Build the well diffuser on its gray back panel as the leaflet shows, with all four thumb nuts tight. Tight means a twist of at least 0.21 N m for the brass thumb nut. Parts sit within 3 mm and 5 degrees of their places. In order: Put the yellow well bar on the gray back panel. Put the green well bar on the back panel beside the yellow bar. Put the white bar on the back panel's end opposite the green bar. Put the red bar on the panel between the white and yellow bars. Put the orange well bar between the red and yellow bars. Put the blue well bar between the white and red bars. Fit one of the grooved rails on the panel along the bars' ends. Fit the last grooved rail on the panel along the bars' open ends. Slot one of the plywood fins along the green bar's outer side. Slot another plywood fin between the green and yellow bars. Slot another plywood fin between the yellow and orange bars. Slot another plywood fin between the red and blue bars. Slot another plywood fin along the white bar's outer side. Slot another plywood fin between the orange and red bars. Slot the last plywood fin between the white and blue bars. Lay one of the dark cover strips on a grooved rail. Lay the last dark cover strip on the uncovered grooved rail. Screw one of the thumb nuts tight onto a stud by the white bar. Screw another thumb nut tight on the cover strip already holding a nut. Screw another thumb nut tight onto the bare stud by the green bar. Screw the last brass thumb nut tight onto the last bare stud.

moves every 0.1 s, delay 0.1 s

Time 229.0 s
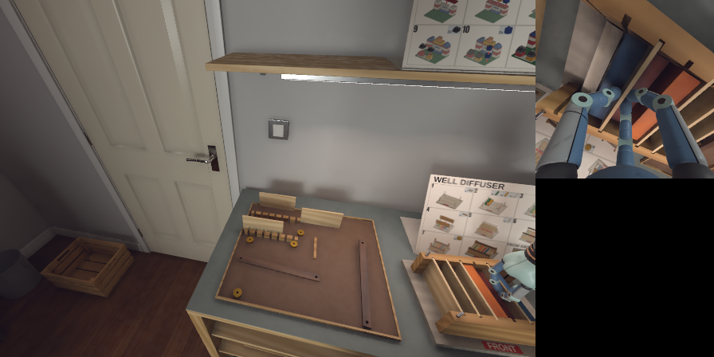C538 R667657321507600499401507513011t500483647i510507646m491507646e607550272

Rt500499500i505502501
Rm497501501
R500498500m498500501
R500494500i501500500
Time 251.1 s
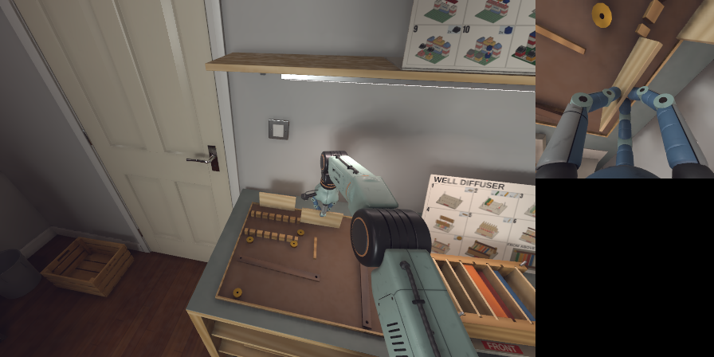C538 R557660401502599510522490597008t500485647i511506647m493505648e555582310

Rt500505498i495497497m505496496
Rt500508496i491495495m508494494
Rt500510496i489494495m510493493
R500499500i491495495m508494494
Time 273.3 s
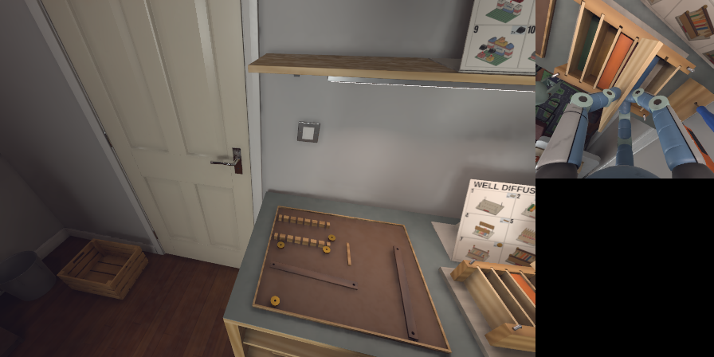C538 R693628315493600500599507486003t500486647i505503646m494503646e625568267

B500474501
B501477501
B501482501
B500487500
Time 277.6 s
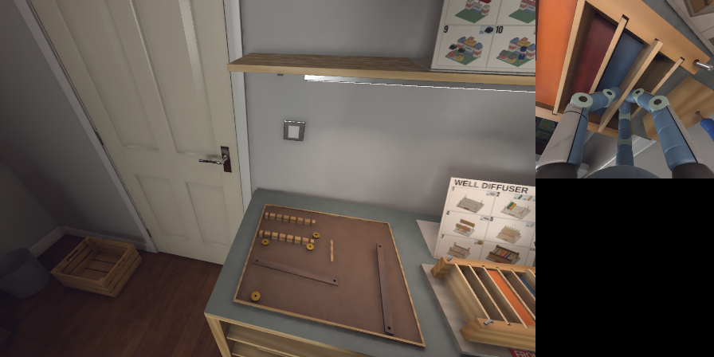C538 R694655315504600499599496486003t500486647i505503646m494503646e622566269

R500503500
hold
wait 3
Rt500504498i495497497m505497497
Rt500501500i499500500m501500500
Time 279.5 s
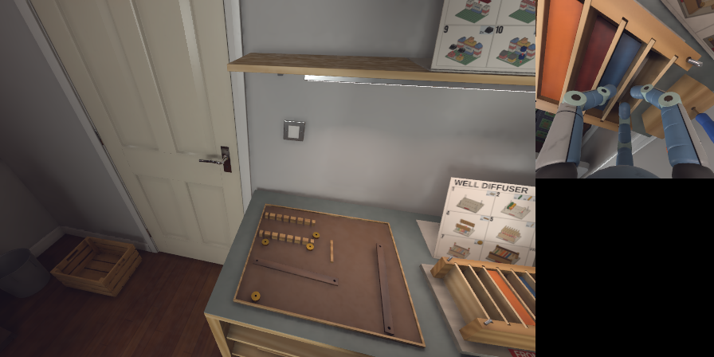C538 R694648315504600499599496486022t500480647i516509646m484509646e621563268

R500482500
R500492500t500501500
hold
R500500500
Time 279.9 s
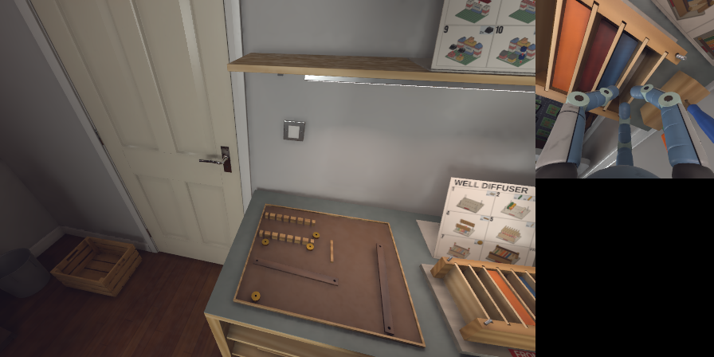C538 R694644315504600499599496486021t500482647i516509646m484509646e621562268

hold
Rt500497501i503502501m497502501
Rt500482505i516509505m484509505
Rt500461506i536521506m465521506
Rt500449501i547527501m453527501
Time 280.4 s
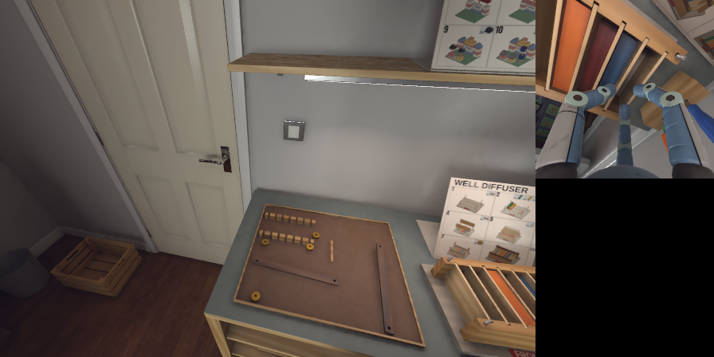C538 R694644315504600499599496486054t500465652i530517651m470517651e621562268

Rt500456495i541524495m459524495
Rt500471494
Rt500485496
hold
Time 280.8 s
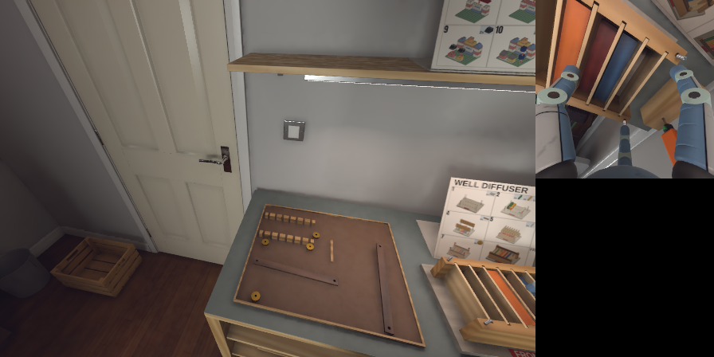C538 R694644315504600499599496486142t500419647i569540647m431540647e621562268

Rt500498499
Rt500501500
R500496500t500513500i490494500m511494500
R498488500500499500500t500513500
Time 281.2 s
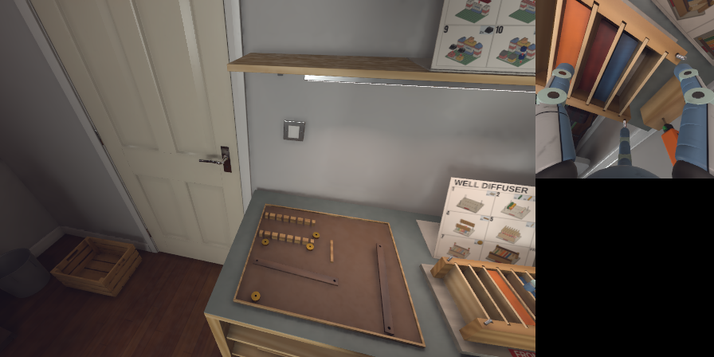C538 R694643315504600499599496486142t500420647i569540647m432540647e620562268

R490483502500498500500t500511500i490494500m510494500
R478483505500495500500t500507499i491495499m509494499
R466487507499492500500t500506500i490494500m510494500
R457493509499490501500t500505500i490494500m510494500
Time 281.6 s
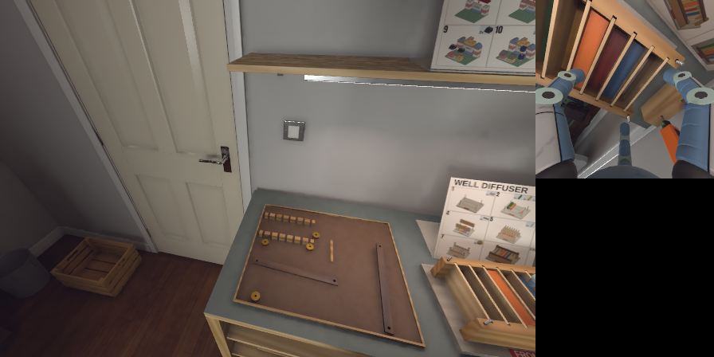C538 R685636317505600499600495493112t500434647i555532646m446531646e613553267

R451500511499489501500t500506500i489494500m511494500
R450504511500489501500t500507500i490494500m511494500
R449506511500489501500t500508500i490494500m511494500
R450508511499489501500t500509500i490494497m511494496
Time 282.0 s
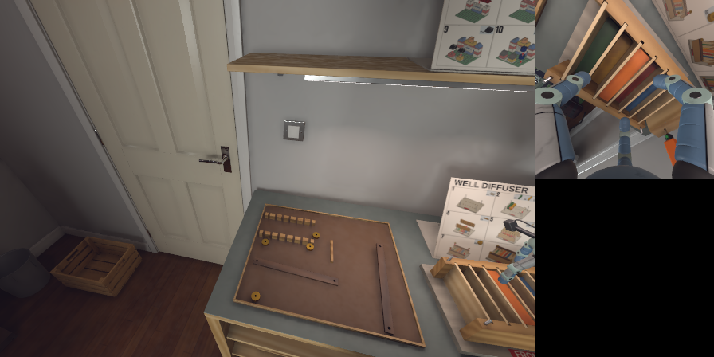C538 R660638322504600500599496512086t500443647i542524647m460523646e601541267

R450509511499488501500t500509500i490494493m510494492
R450509511500488501500t500509500i490494489m512493487
R450508511500489501500t500509500i490494489
R449509511499489501500t500512493i496498494m503498494
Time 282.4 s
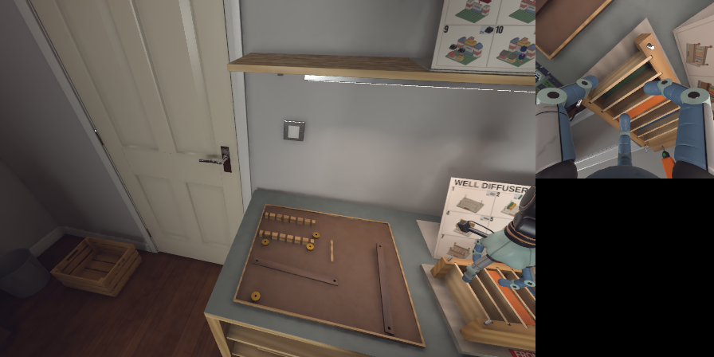C538 R640641326504600500596496528060t500452647i530517636m472516635e590535268

R450509511499489501500t500512490i497498496m501499498
R450509511500488501500t500512487
R450509511500488501500t500508495i497499498m503499499
R450508511500489501500t500503502i494497497m506497497
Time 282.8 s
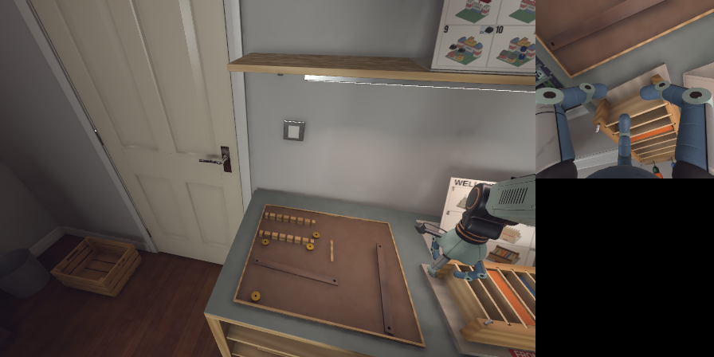C538 R615646332504600499588497547046t500468635i526515632m474515633e580533270

R450509511500489501500t500498503i499500500m500500499
R450509511500489501500t500501496i501501501m498501501
R450509511500489502500t500501496i500500501m500500501
R449509511500488502500t500501497i502501501m499501501
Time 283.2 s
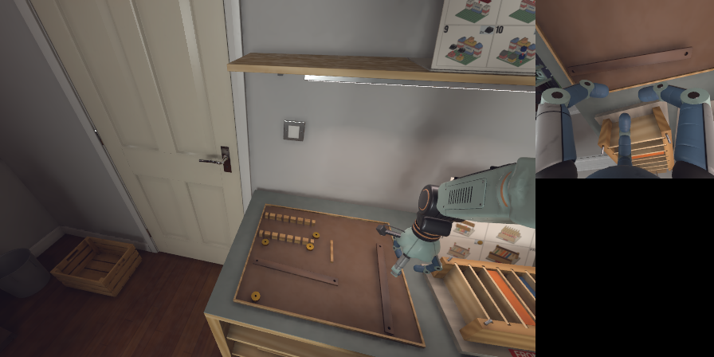C538 R595649336503600500580498559045t500468634i525515632m474515632e571532272

R450509511500488501500t500501498
R450509511500489501500
R450509511500489501500
R450509511500489501500m499500500
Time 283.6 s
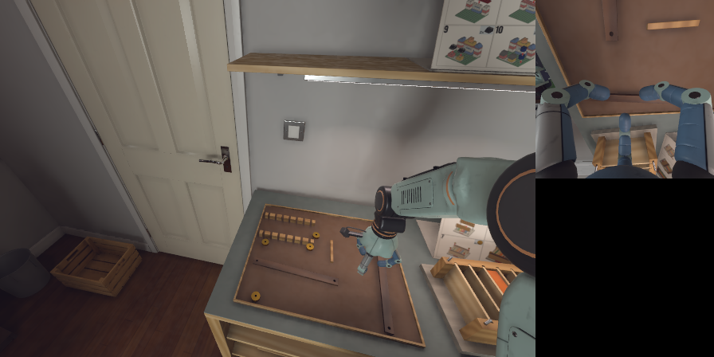C538 R573653341502600500569499573045t500469632i526515633m474515633e563533276

R450509511500488501500
R450508511500488501500
R450509510500489501500
R450509511500489501500
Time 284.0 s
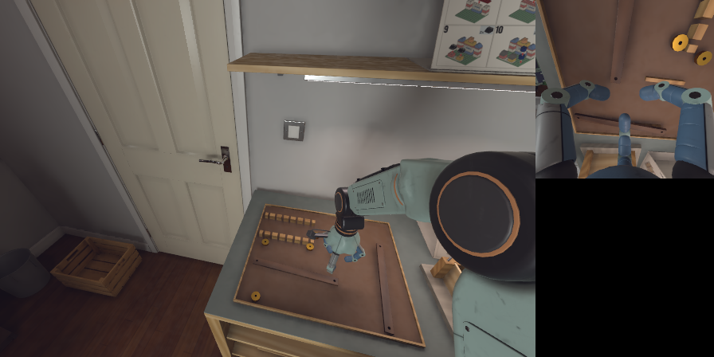C538 R547658346502600500553499585045t500469632i526515633m473515633e554537281

R450509511500489501500
R450510511500488501500
R452511510500489501500
R455511510500490501500
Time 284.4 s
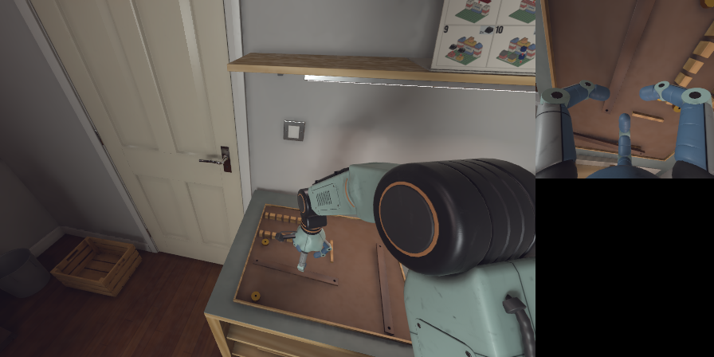C538 R528662350502600499539500592045t500469632i526515633m473515633e543543286

R462511509501491501500
R470511506501493501500
R479510504500495501500
R488509503
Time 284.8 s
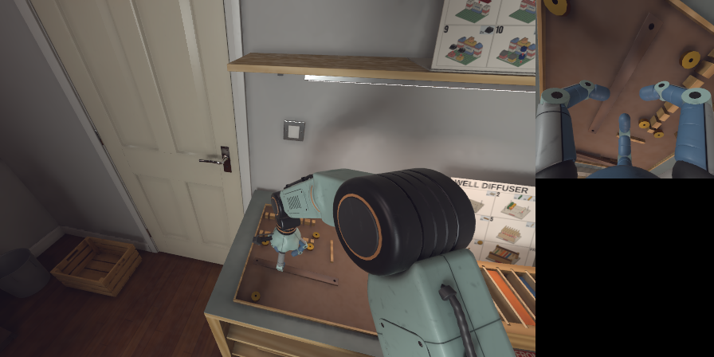C538 R514667353501600500529500596045t500469632i526515633m473515633e536549290

R495507502500499501500
hold
hold
hold
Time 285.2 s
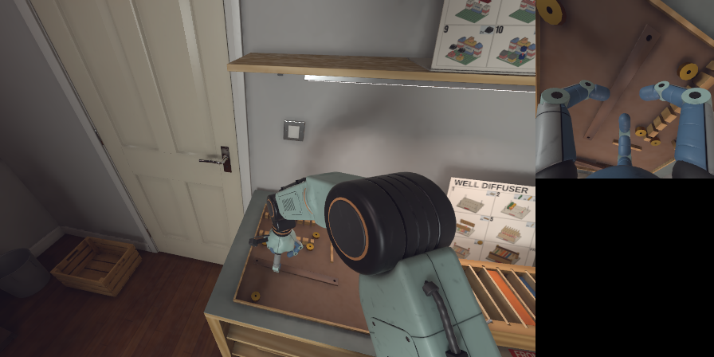C538 R513668353501600499528500596045t500469632i526515633m473515633e535550291

hold
hold
R501508499
R501517499501500500500
R501521499
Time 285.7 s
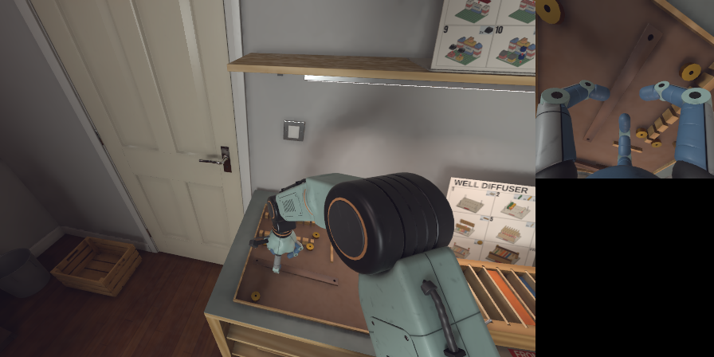C538 R513672353500600500528500596045t500469632i526515633m473515633e535551292

R501521499
R501516500
R501512500
R500508500
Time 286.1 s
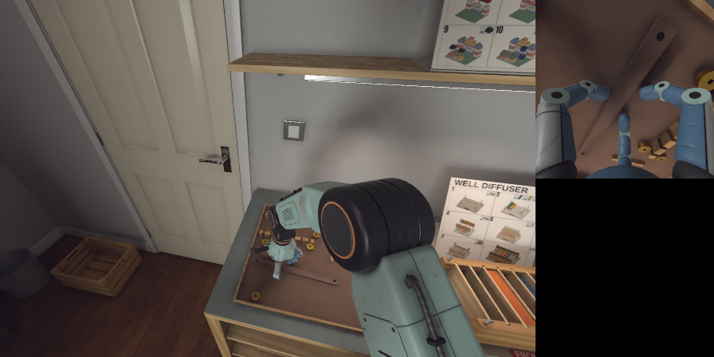C538 R513680353501600500528500596045t500469632i526515633m473515633e534555294

R500507500
R500504500
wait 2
Rt500510500i490494500m510494500
hold
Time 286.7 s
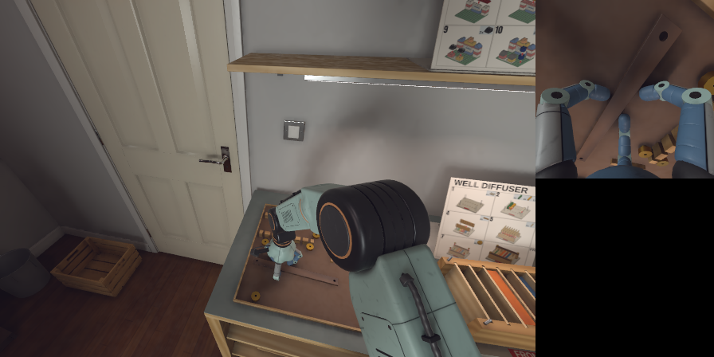C538 R513681353500600501528499596042t500471632i525515632m475514632e534556295

Rt500512500i490494500m510494500
Rt500499499i500500499m500500499
Rt500502498i498497497m502497497
Rt500505496i494494494m506494494
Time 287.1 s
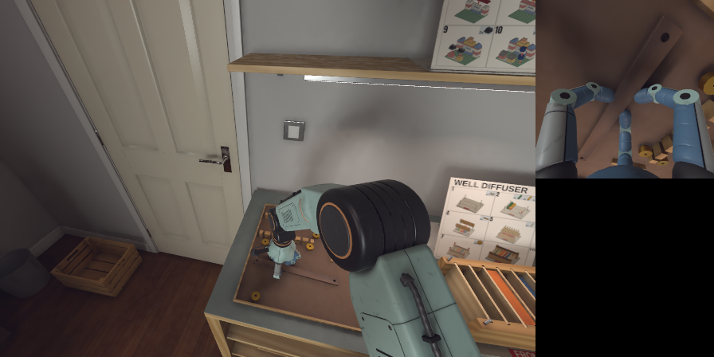C538 R513681353500600500528499596031t500476632i519512632m481512632e534556295

R500500500i493494495m507494495
R500495500t500509497i492494496m508493496
R500491500i494494497m506493497
R500488500i496493497m504493497
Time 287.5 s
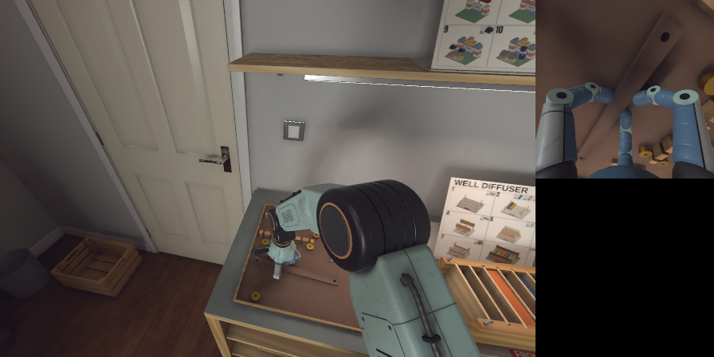C538 R513679353500600500528499596025t500475632i515511630m485511630e534555294

R500483500i496494496m505494496
R500477500
R500471500
R500465500
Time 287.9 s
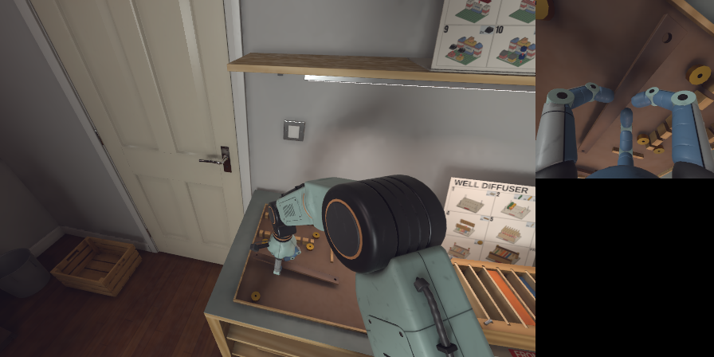C538 R513669353500600501528499596024t500476633i513511629m487511630e536549290

R502460499
R504455498
R515457495
R530467490
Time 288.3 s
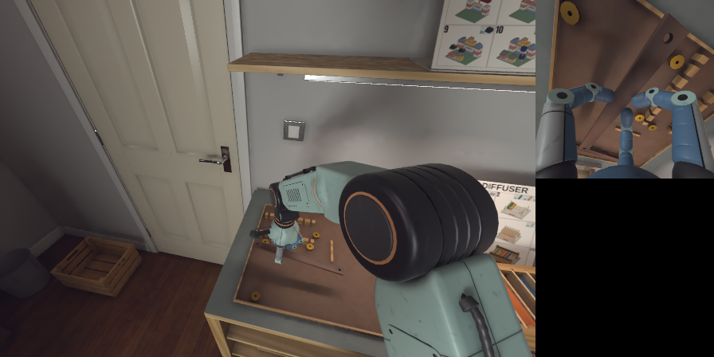C538 R515653352500600501528499596024t500476633i513511629m487511630e539540282

R542478485499499499500
R547486483
R548492483499499499500
R548496483499498499500
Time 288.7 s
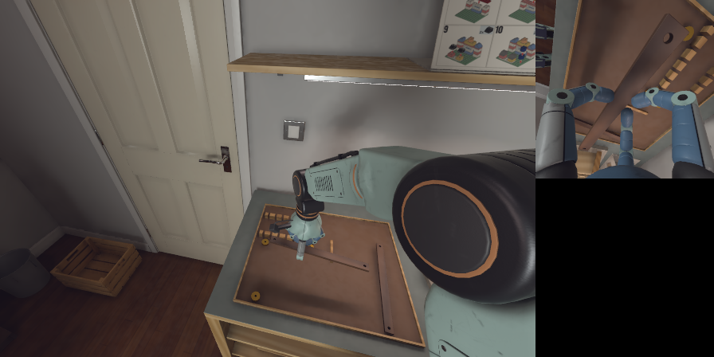C538 R536643345501600500526499596023t500476633i513511629m487511630e549532274

R548497483500498498500
R548498483
R548498483499499499500
R548498483499499498500
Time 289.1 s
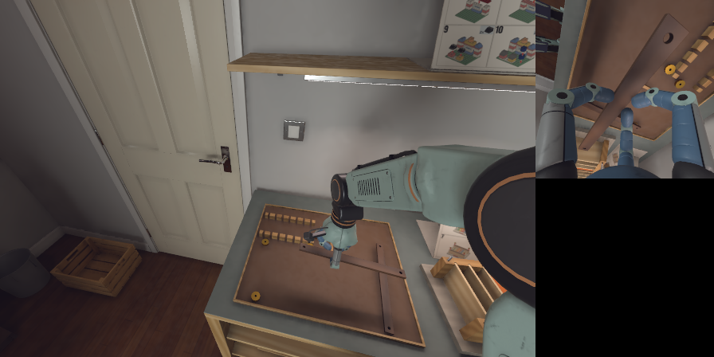C538 R555642338502600501524499597023t500476633i513511629m487511630e557527268

R549498483499499498500
R549499483
R549499483500498498500
R549498483500498498500
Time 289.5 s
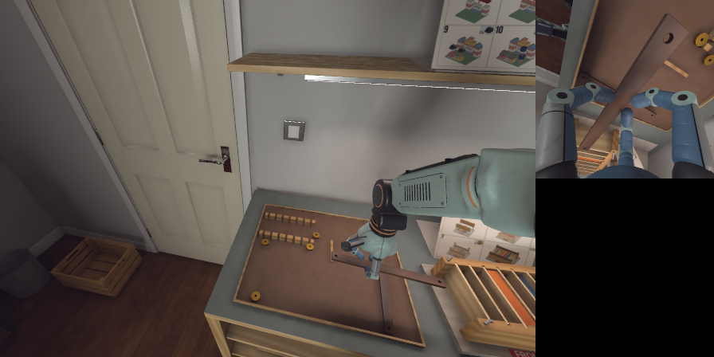C538 R577642331503600500523499597023t500476633i513511629m487511630e564525263

R548498483
R548498483499499498500
R549498483499498498500
R549498483
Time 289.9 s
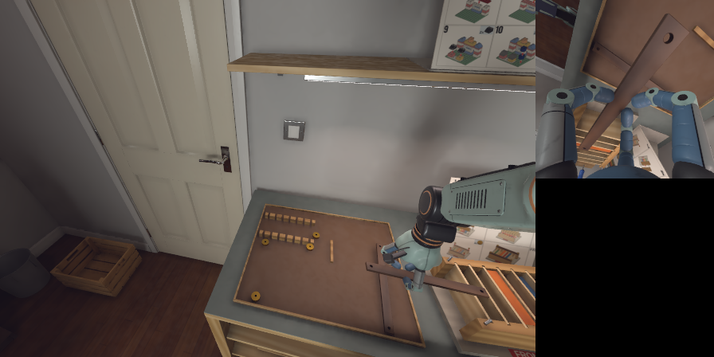C538 R598641323504600500520499598023t500476633i513511629m487511630e570524260

R548499483500499498500
R548499483
R548498483499499498500
R548498483499498498500
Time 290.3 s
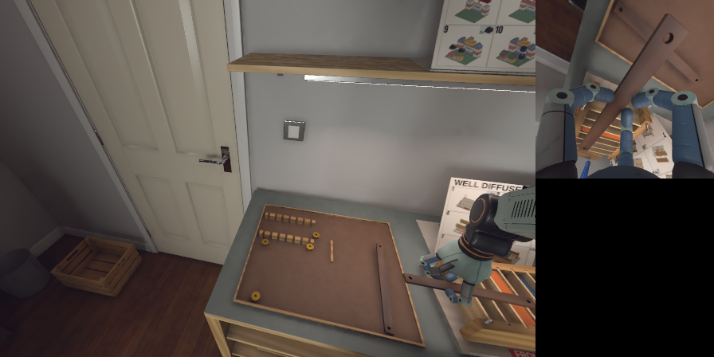C538 R622640315506600500518499598023t500476633i513511629m487511630e578525258

R549499483
R549499484500499499500
R547500484499499498500
R544502484499499498500
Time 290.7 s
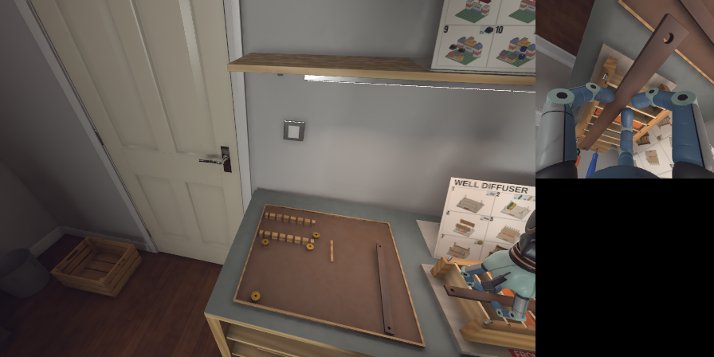C538 R641640308506600500516499599023t500476633i513511629m487511630e587528258

R538503487
R531505490500499499500
R521506493
R511507496
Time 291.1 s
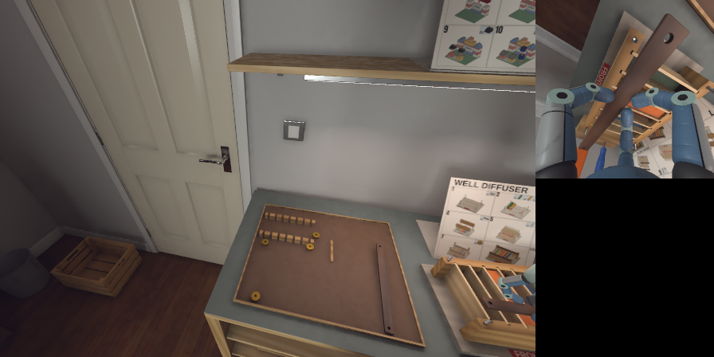C538 R657642303507600499514500599023t500476633i513511629m487511630e595532258

R504506498
R501503500500500499500
R500500500
hold
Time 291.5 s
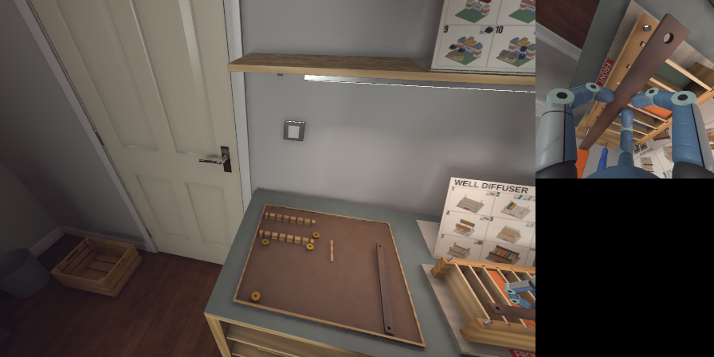C538 R659643302508600499514499599023t500476633i513511629m487511630e596533258

hold
hold
R499505497501499499500
R498510494503499498500
R498511493503499497500
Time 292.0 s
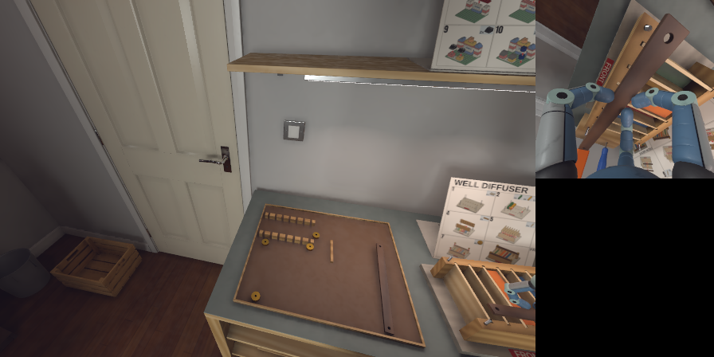C538 R658646301509600502514497599023t500476633i513511629m487511630e596532258

R499510494
R499508497501500499500
R500507500
R500505500
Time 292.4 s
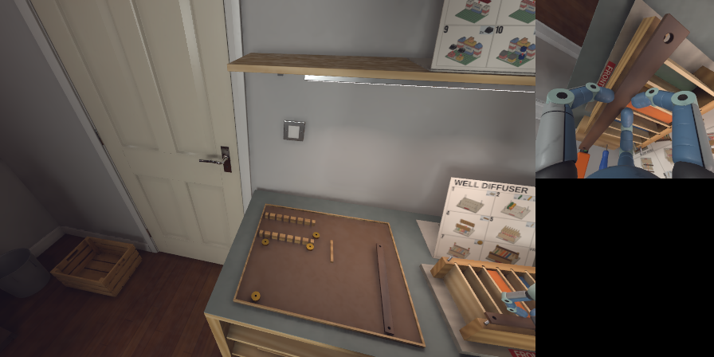C538 R658649299511599504513495599023t500476633i513511629m487511630e596532258

R500505500
R500505500
R500504500
R500502500
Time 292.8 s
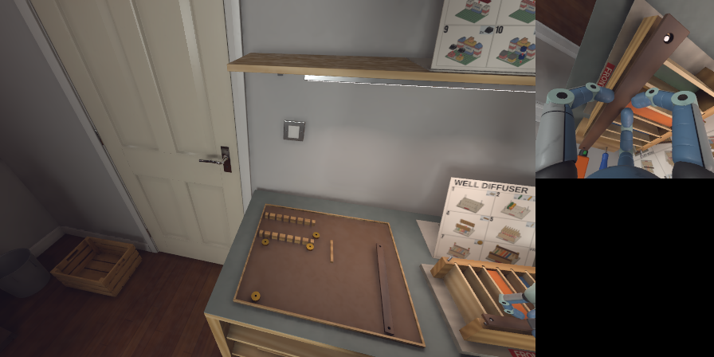C538 R658651300511599504513495599023t500476633i513511629m487511630e597533258

hold
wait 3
R500503500
R500506500
R500506500
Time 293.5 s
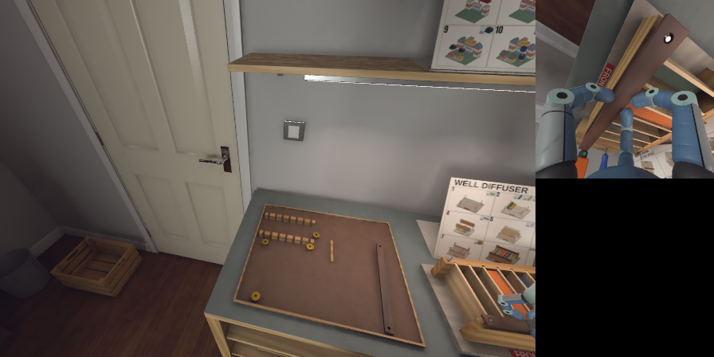C538 R658653300511599503513495599023t500476633i513511629m487511630e597534259

R500505500
R500505500
R500504500
R500502500
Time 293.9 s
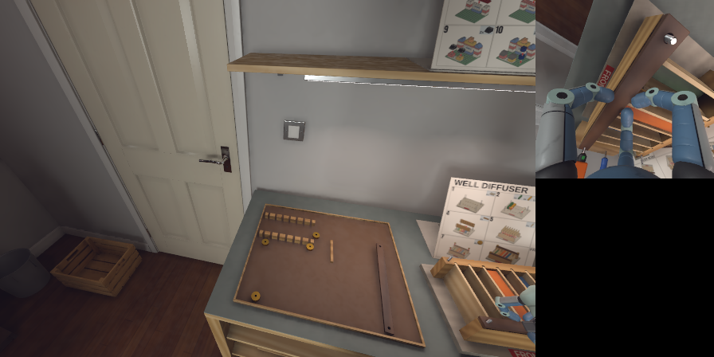C538 R658655300511599504513495599023t500476633i513511629m487511630e598535259

hold
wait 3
Rt500504498i499497499m501496498
Rt500500499i499500500m501500500
Rt500498500i502501500m498501500
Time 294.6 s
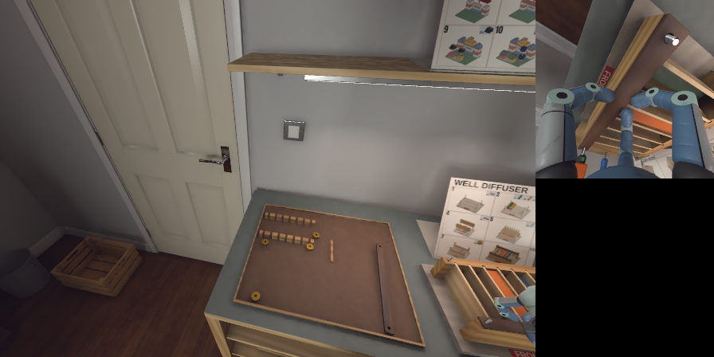C538 R658655300511599504513495599024t500475633i513512629m487511630e598535259

Rt500496500i504502500m496502500
Rt500492502i510504501m489505501
Rt500494500i511503502m490504502
Rt500498500m491502502
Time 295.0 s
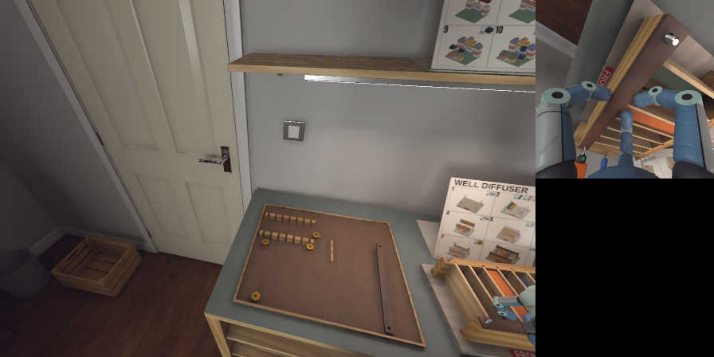C538 R658655300512599504513495599041t500468633i522515631m478515631e598535259

Ri505501502
R500498500
R500494500
R500489500t500501500
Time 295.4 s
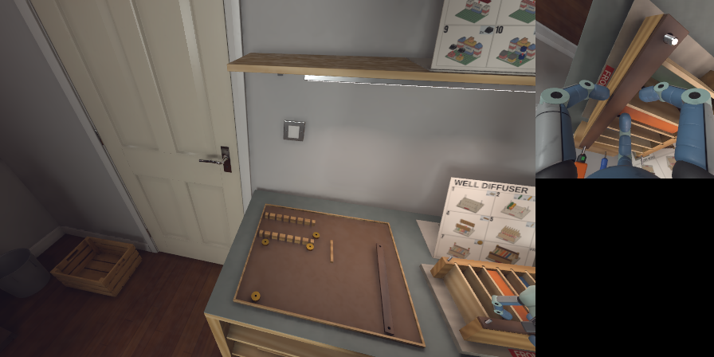C538 R658654300512599504513495599044t500469633i525515632m475515632e598534259

R500485500
R495484502500497500500
R486483505499492501500
R474487510498485501500i501500500
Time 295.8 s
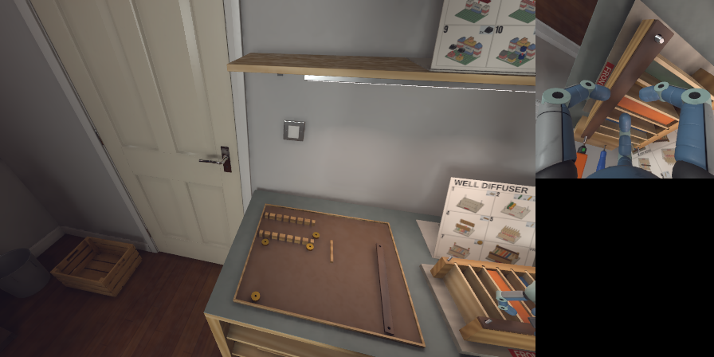C538 R654646301511599504504496600044t500470633i525515632m475515632e593531257

R462495515498477501500
R455500518498472501500
R452502519498470501500
R451504520498470501500
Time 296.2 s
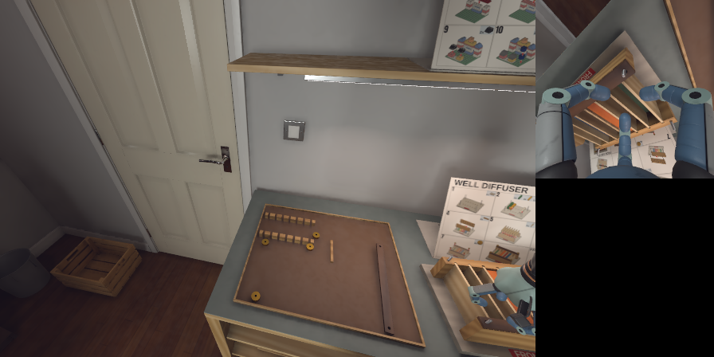C538 R636646308509600504468499595044t500470633i526515632m475515632e585527258

R450505520498470501500
R451505519498470501500
R450506520499470501500
R451509520499471502500
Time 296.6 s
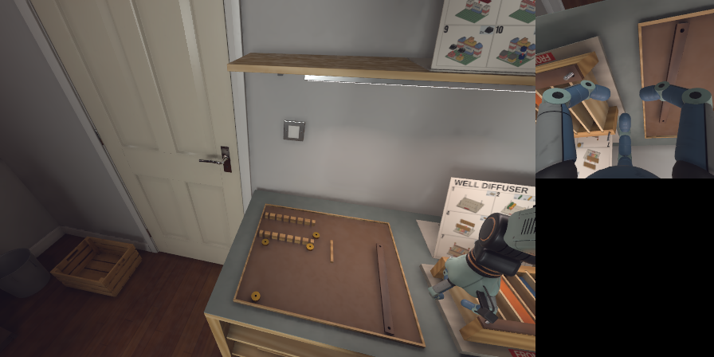C538 R611649318506600505425501566044t500470633i526516632m475515632e576526260

R454513518499472502500
R459518516500475501500
R465522514500479501500
R475524510500485501500
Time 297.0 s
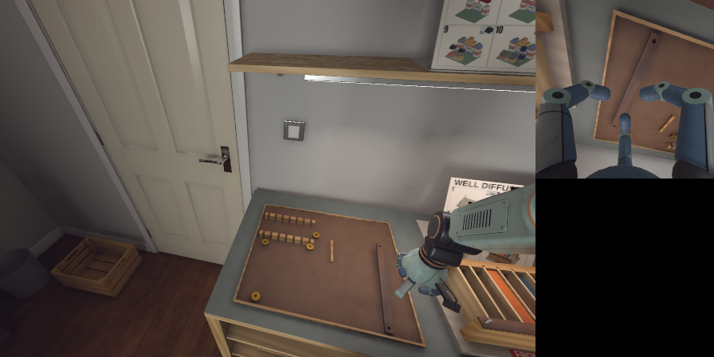C538 R594657324503600505407501536044t500470633i526516632m475515632e572528267

R484527507500490501500
R492523503501495501500
R497516501
R500509500
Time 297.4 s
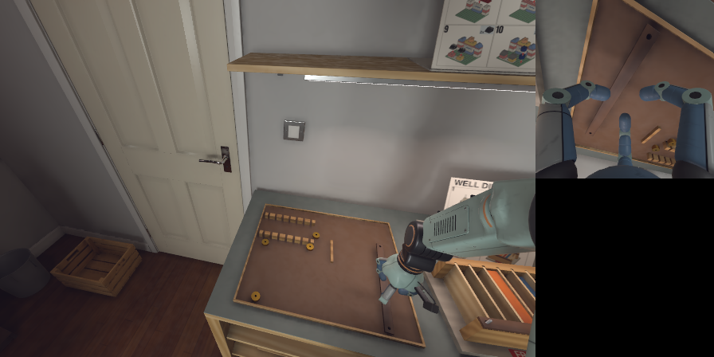C538 R591666325502600506404500529044t500470633i526516632m475515632e573533273

hold
R501501500500500500500
hold
R500500500
hold
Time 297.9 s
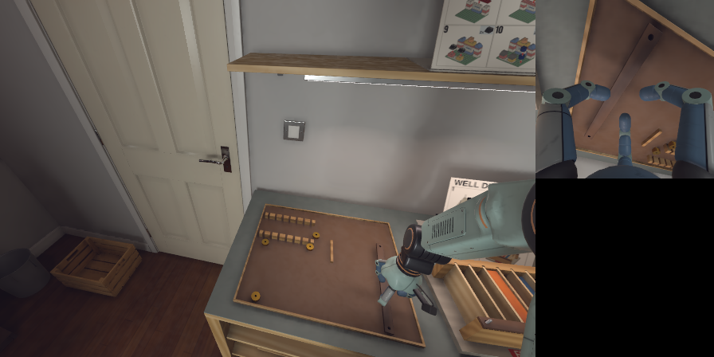C538 R591667325502600506404500529044t500470633i526516632m475515632e573534274

hold
R500508501
R500516502
R500521502499500500500
R500522502
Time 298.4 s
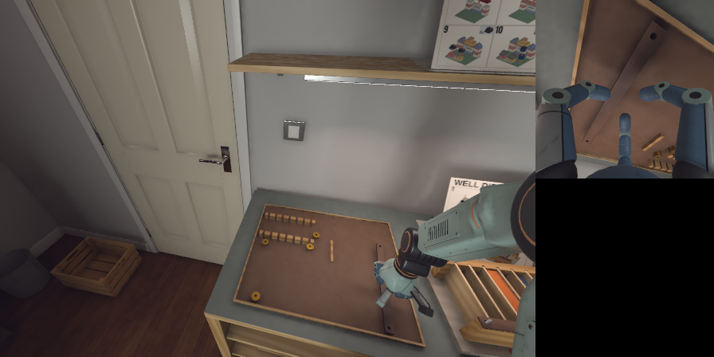C538 R591674326502600505404500529044t500470633i526516632m475515632e574537278

R500517501
R500511500
R500508500
R500507500
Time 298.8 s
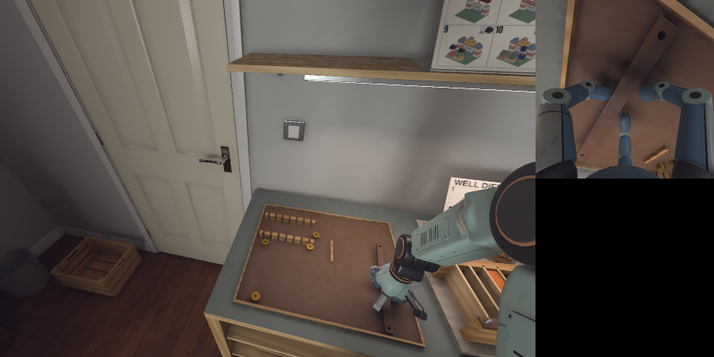C538 R591679326502600505404500529044t500470633i526516632m475515632e575541282

R500504500
hold
hold
R500495500
